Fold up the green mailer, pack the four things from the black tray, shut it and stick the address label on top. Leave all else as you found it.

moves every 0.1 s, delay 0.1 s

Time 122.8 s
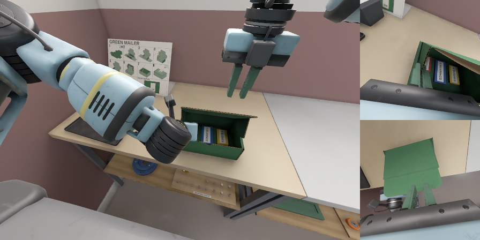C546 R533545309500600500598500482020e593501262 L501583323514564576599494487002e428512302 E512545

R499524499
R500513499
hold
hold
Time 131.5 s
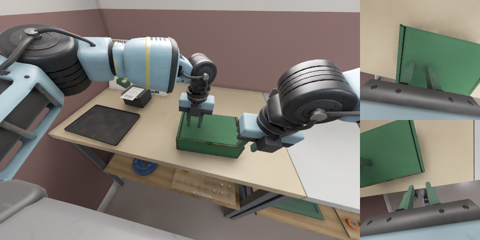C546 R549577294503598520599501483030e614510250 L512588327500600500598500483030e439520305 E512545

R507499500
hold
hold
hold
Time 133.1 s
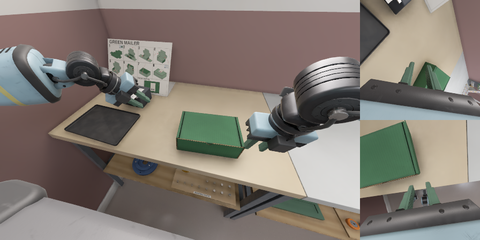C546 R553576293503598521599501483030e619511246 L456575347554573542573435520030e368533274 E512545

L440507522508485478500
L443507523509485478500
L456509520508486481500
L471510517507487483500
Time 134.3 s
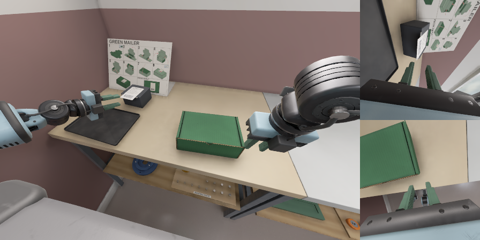C546 R553576293503598521599500483030e619511246 L426583362558528576520404520030e357546256 E512545

L500503503502497496500e500514497
L500505503501497496500
L500506503502497496500
L498503502502497496500
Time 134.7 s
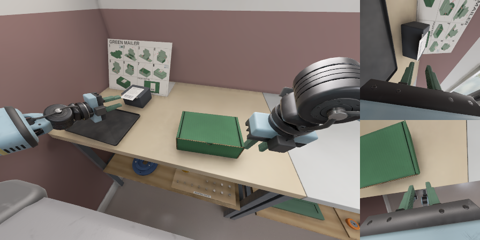C546 R553576293503598521599500483030e619511246 L427584363557524579515403519030e357550255 E512545

L498504502501497496500
L500503503502497496500
L500503502502497496500
L498503501501498497500
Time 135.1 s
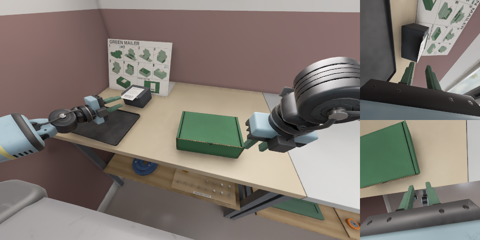C546 R553576293503598521599500483030e619511246 L426586364555519582508402517030e358557255 E512545

L499501501501499498500
hold
hold
hold
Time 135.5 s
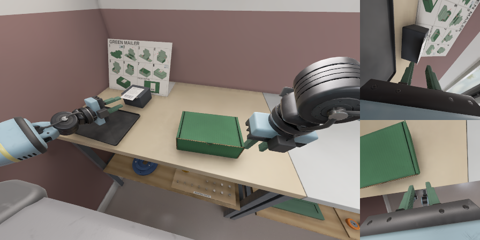C546 R553576293503598521599500483030e619511246 L426587364554516583506401516030e358560254 E512545

L502505515499500500495
L505510528499500500492
L508509529
L507505522
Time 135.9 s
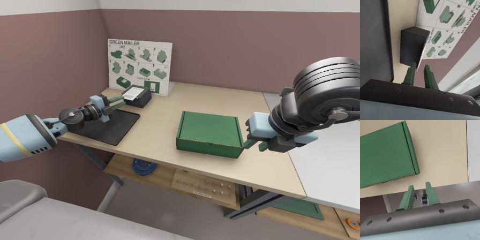C546 R553576293503598521599500483030e619511246 L427589372554517582505402517022e361564258 E512545

L504501512500501500500
hold
hold
L500500500500499500478
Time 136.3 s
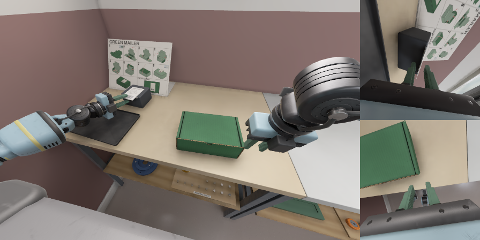C546 R553576293503598521599500483030e619511246 L429590376555517582506402517022e365567263 E512545

L500500500
L500499500500500500500
hold
L500504499
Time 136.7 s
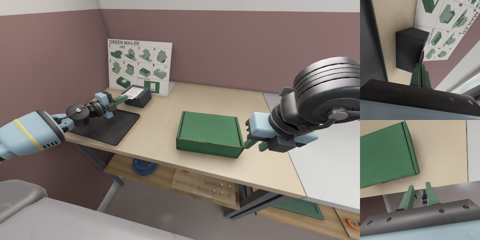C546 R553576293503598521599500483030e619511246 L429589376554516582505401516000e364566264 E512545

L500499499
L500493499
L500481497
L499473494
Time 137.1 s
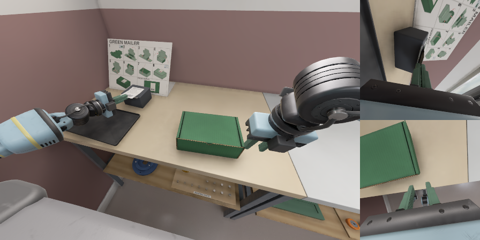C546 R553576293503598521599500483030e619511246 L429585376554517582506402517000e363561264 E512545

L497471493
L497476493
L498479493
L498483494
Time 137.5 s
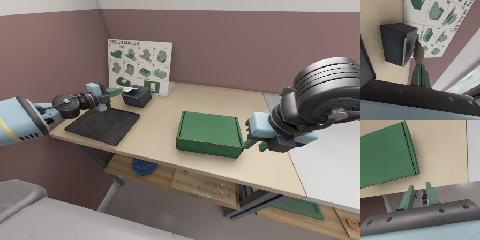C546 R553576293503598521599500483030e619511246 L428575373554517582505402517000e361551263 E512545

L499491497
L500498499
hold
hold
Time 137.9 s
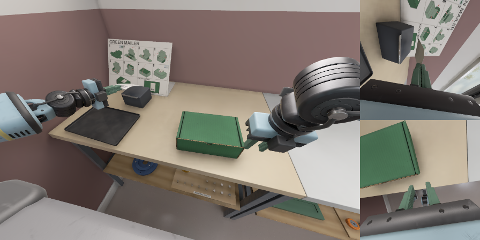C546 R553576293503598521599500483030e619511246 L427571372554517582505402517000e360546262 E512545

R501500509499500500500 L509499496
R501500518497500500500 L518498491
R501500522496499501500 L522498489500499500500
R501500525496499501500 L525499486
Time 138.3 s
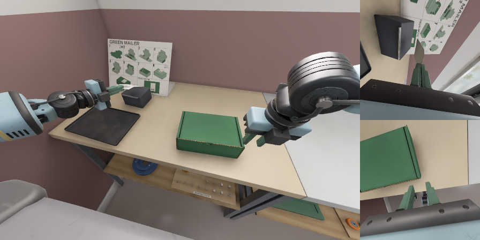C546 R553576299503598518599500483030e617512248 L432571369554517583505402517000e360544262 E512545

R501500536495499501500 L538497480500498500500
R501501547493499501500e477506526 L550496473500497500500
R502501551492499501500e471507529 L555497471500497501500
R502501549493500501500e470510528 L555497471499498500500
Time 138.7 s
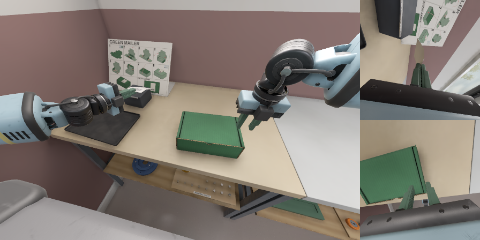C546 R553576316501600508599500484030e611514257 L451569360551517584505402517000e363540267 E512545

R501501540495500501500e472509524 L554497470499498500500
R501500529496499501500 L555497470500497500500
R501500515 L555499470500497500500
L556500470500497500500
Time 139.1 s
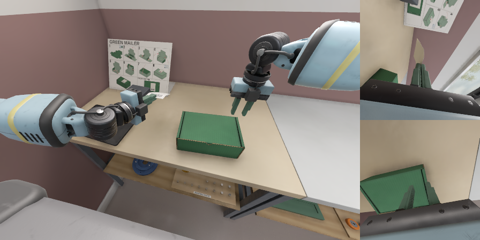C546 R554576331500600500599500485030e599518267 L475568347548517586504402518000e375536282 E512545

L555501470500497500500
L555502470500497500500e568500537
L555503471500497500500e576497531
L554504471500497500500e582490523
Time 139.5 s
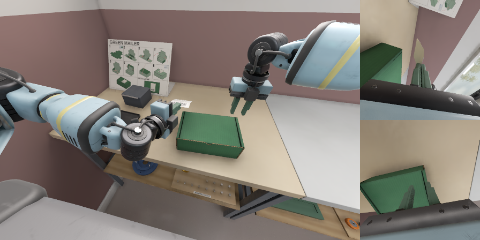C546 R554577332500600500599500485030e598519268 L500570334544517588504402518000e400536300 E512545

L553505471500497500500e580490515
L551503473500498500500e576491505
L542502477500498500500e562492499
L530502483e544498496
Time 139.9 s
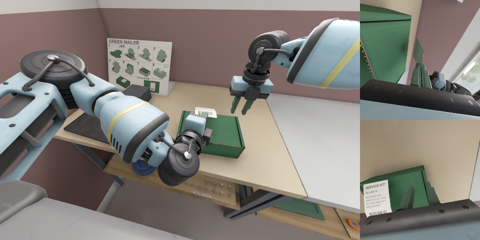C546 R553576332500600500599500485030e598518268 L522570322540517590503402518000e435531307 E512545

L514502492e519501498
L503501498
hold
L500499500
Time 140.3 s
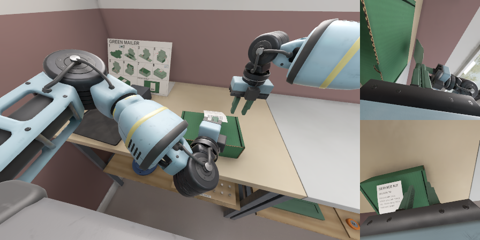C546 R554576332500600500599500485030e598518268 L528571319540517590503402518000e446530306 E512545

hold
hold
R484501503 L499508499500501500500
R468503505 L499515497
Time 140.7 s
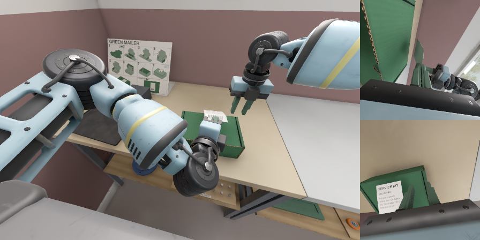C546 R553576332500600500599500485030e598518268 L528571319540517590503402518000e446530306 E512545

R459504506 L498520494500501500500
R461505506e470499513 L498521492
R470511504e476503511 L499520492
R479517503 L499518493
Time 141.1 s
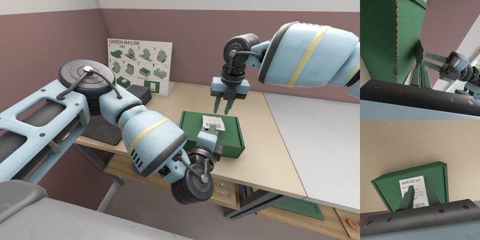C546 R536578334500600500599500485030e586519273 L527580316541517590503402518000e448535306 E512545

R489521502 L500515496
R495519501 L501510498
R498516500 L500506499
R500512500 L499501500500500500514
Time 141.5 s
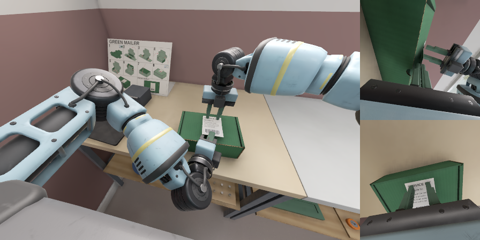C546 R532587335500600500599500485030e582523276 L527585314541517590503402517000e450540306 E512545

R500507500 L500497500
L499494498
L497497486
R501505500 L493495476498500500500
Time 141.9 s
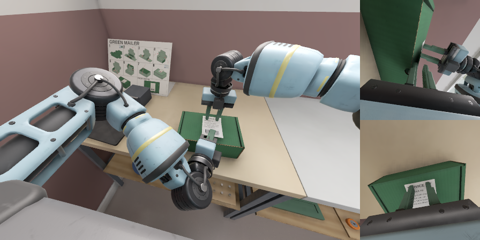C546 R532588335500600501599500485030e582524276 L527584314541517590503402517014e450539306 E512545

R500498498 L481491487489499502500
R499491493 L467487506481498503507e454470504
R497489481 L457485518482499503500e435460501
R495494469 L454485524487500502509
